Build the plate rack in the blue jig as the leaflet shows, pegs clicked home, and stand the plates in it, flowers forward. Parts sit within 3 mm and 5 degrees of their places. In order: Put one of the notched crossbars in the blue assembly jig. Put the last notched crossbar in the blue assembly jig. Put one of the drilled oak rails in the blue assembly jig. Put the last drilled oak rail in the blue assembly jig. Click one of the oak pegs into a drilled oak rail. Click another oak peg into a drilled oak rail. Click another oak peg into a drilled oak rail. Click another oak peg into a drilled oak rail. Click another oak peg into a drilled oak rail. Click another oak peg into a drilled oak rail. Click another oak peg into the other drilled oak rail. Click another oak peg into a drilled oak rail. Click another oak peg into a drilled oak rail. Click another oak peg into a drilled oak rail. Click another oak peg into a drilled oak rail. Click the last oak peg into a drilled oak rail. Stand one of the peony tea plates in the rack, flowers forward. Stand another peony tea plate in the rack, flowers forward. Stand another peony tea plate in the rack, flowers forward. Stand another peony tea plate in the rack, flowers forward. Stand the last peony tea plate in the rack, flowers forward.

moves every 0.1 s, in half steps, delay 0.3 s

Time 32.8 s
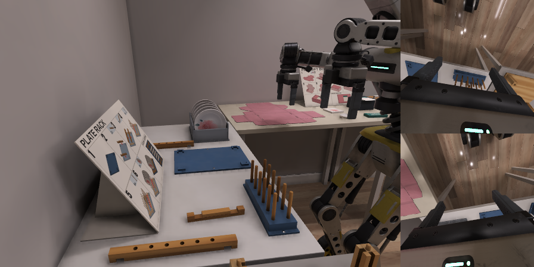C521 R592565513500600500512500401110e617520580 L595551418500600500512500401110e632505356

hold
B503500496
B509500487
B518500473
B528499460
L497500502 B536498448
R499502503 B543497439
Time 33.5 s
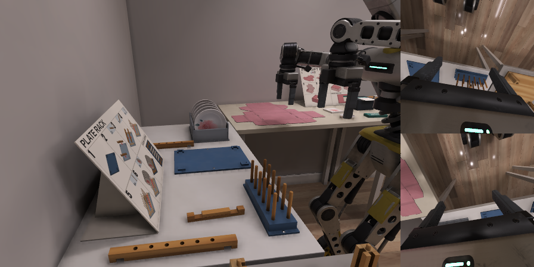C521 R591565515500600500509500400110e617520581 L592551420500600500510500400110e628505357

B547497431
B551497427
B552497424
B552496425
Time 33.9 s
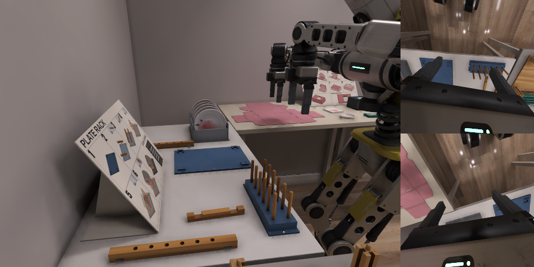C521 R584565528500600500493500400110e620520589 L569551435500600500493500400110e598505365

B550496427
L501500502 B546497433
B540498441
B534498451
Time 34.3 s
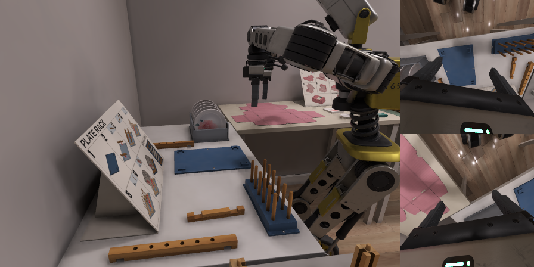C521 R577565549500600500471500404110e626520599 L542551461500600500471500404110e555505386

B526499462
R500498500 L502500499 B517500474
B508500488
R501498497 L501498494 B503500503
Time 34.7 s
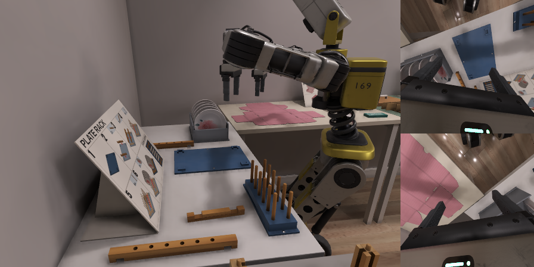C521 R576565565500600500455500410110e633520607 L526551484500600500456500410110e524505410

R499500498 B505500516
B511500529
B518501541
B523501552
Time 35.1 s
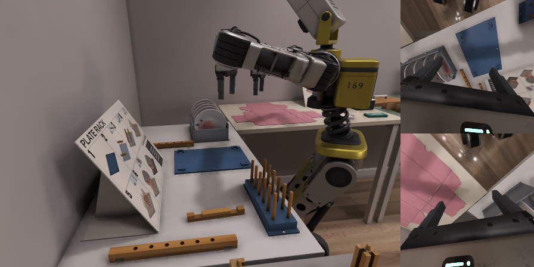C521 R574565568500600500453500412110e634520609 L523551488500600500454500411110e517505417

R499500498 L499502498 B526501561
R499500498 B529502568
R499500498 B531502573
L499500498 B532502576
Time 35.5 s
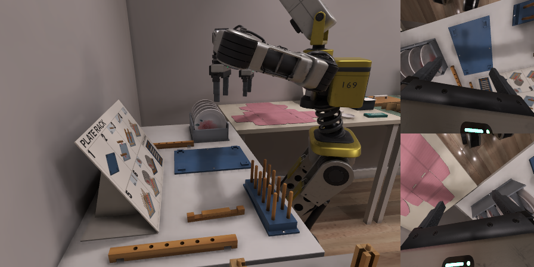C521 R556565564500600500465500406110e613520612 L516551478500600500466500406110e519505408

B532502577
B532503576
B530502573
B527502567
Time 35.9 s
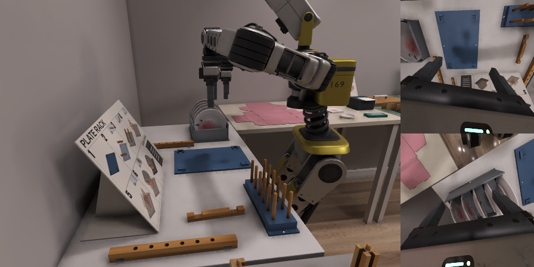C521 R527565551500600500487500401110e572520611 L506551459500600500487500401110e525505392

B524501558
B520501548
B516501537
L501500502 B511500525
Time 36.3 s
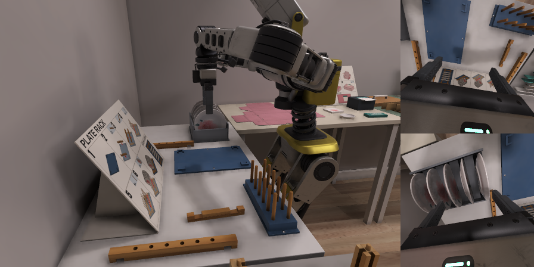C521 R502565534501600500508500400110e533520602 L502551439500600500508500400110e534505377

R501500502 B505500512
R501500504
hold
L500500500
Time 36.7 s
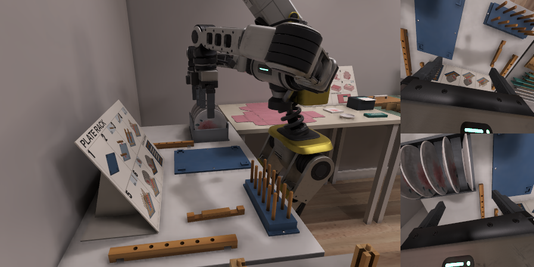C521 R491565524501600500518500402110e513520593 L501551430500600500518500402110e540505370

hold
hold
hold
R498496504500516500500 L502514477500500500491
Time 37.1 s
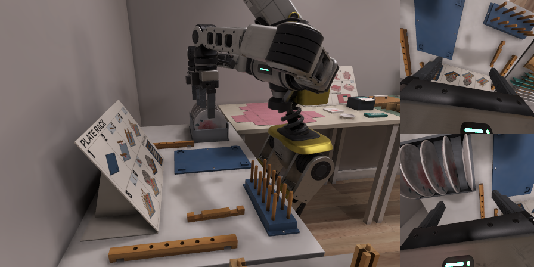C521 R492565524500600500518500402110e512520593 L501551430500600500518500402110e541505370

R494494509500534500494 L502530453500500500476
R492490513500550500500 L504546430
R490486517500560500490 L504554416500502500484
R489486519500566500500 L504558408
R491486518500566500496 L505560407500502500484
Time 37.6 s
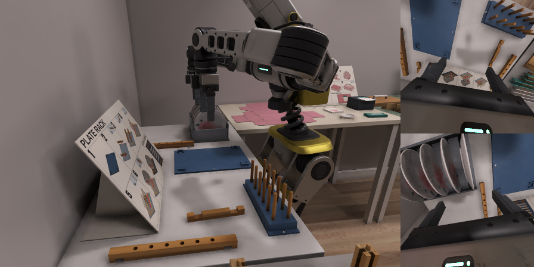C521 R491564525500600500506500400110e513520593 L501554425500600500518500402086e544508367

R491488518500566500500 L506560409
R488488518500566500496 L505562410498502501484
R488486518500566500500e510492508 L503570418e544522487
R488486518500566500496e510488508 L503578428e536518493
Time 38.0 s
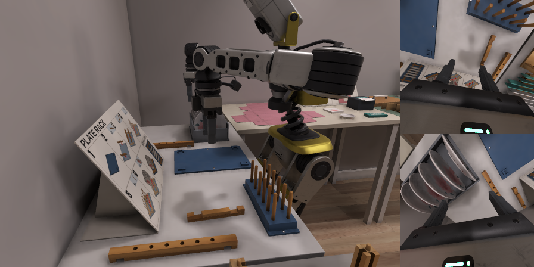C521 R489562529500600500466500406096e515519595 L502565409500600500517500401056e557516359

R489486519500566500500 L502586446500500500500
R491488518500566500497 L503590464
R490488517500566500500 L501576483
R488486518500566500496 L500552493
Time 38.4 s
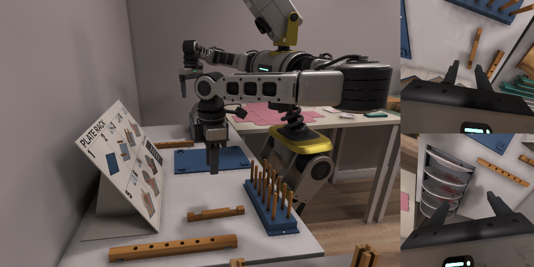C521 R486558533500600500422500438088e517518597 L503581389500600500516500401038e567522356

R489486519500566500500 L500526500
R489486519500566500496
R490486517500566500500
R490486517500566500496
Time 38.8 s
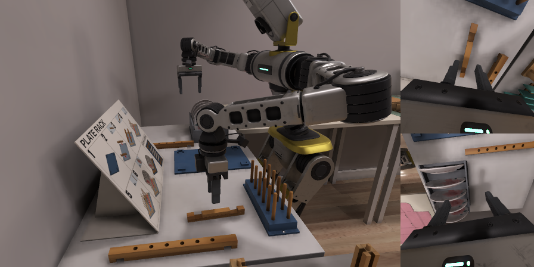C521 R484556537500600500402500482081e519517598 L503597384500600500516500401038e567526356

R491488518500566500500e507492503
R489488519500566500496e507492503
R488486518500566500500e507490503
R488486518500566500496e503496501
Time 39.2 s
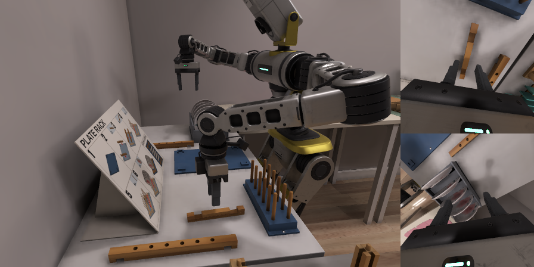C521 R482553541500600499405500531073e520517599 L503598384500600500516500401038e567526356

R491486518500566500500e503496501
R491488518500566500497
R489488519500564500500
R490488517500560500500
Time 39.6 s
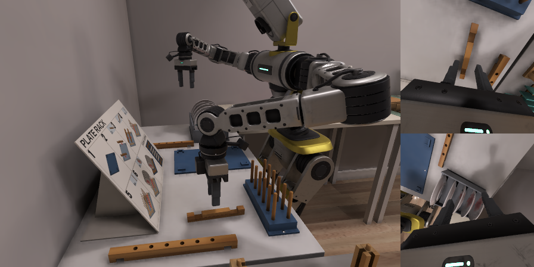C521 R479550545500600499431500572065e522515600 L503598384500600500516500401038e567526356

R492490513500548500500
R496492508502532499500
R498496504502516499500
R498500501500506500497
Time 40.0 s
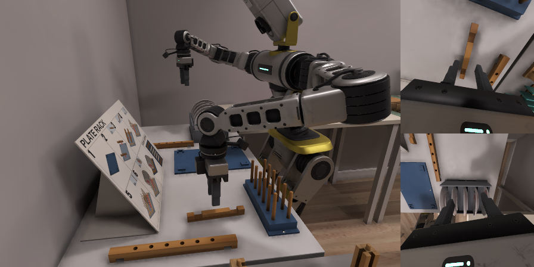C521 R477547549500600499472501596062e523515600 L503598384500600500516500401038e567526356

R500500500500500500497
R500500500
hold
hold
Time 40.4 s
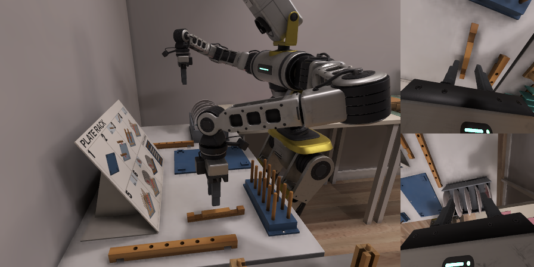C521 R477546550500600500487500599059e522515600 L503598384500600500516500401038e567526356

hold
L504520502
L507538503
L508550502
L506548501
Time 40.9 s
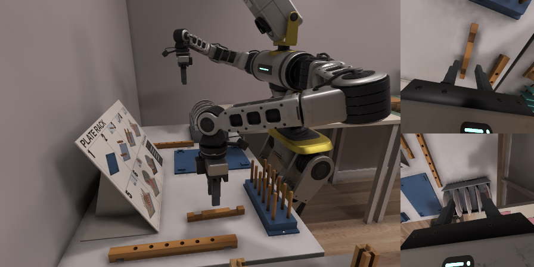C521 R477546550501600500487500599059e522515600 L503599384500600500516500401038e567526356

L504542502
L501532502500500500462
L500518500
hold
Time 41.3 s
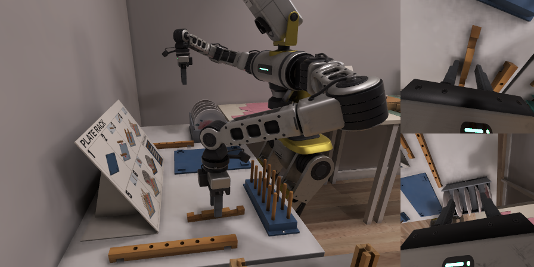C521 R477546550501600500487500599059e522515600 L504609384500600500516500401038e566528356

L500502500
L498498501
L497482507500496500500
L493466522500490500500
L482468556500472500500e467488508
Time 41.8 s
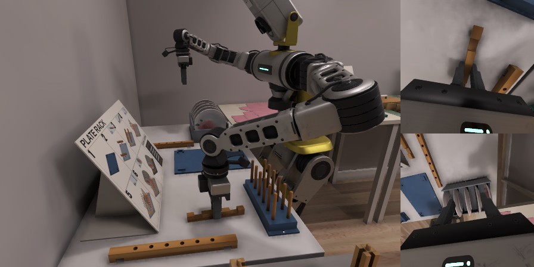C521 R477546550501600500487500599059e522515600 L505612384500600500516500401015e565530356

L470480588500456500500
L463488602500448500500
L464488604500446500500
L465488605500446500500
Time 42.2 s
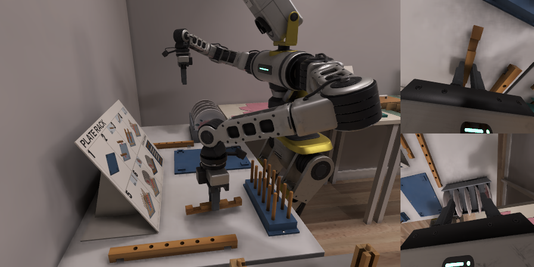C521 R477546550500600500487500599059e522515600 L503607390500600500526500403015e562528357

L465488605500446500500
L465490605501446502500e420500556
L464488604501446502500
L464488604501444502500
